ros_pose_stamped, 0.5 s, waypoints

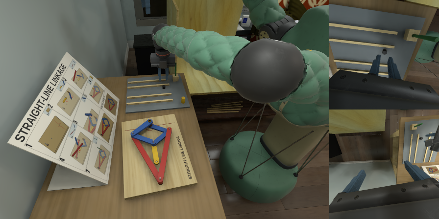R 685 -511 321, 0 0 -100, 0 100 0, 110. L 669 -239 77, 0 1 -100, -97 25 0, 21. Camera 845 466 576, -17 -69 -71, -97 26 -1
right_pose: {position: {x: 0.6847, y: -0.5111, z: 0.3208}, orientation: {x: 0.000, y: -1.000, z: -0.001, w: 0.001}}
right_gripper: {position: 0.1100}
left_pose: {position: {x: 0.6692, y: -0.2386, z: 0.0773}, orientation: {x: -0.611, y: 0.792, z: 0.003, w: 0.004}}
left_gripper: {position: 0.0212}

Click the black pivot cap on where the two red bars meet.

right_pose: {position: {x: 0.6844, y: -0.5109, z: 0.3210}, orientation: {x: 0.000, y: -1.000, z: -0.001, w: 0.001}}
left_pose: {position: {x: 0.6680, y: -0.2391, z: 0.0232}, orientation: {x: -0.610, y: 0.793, z: 0.002, w: 0.003}}
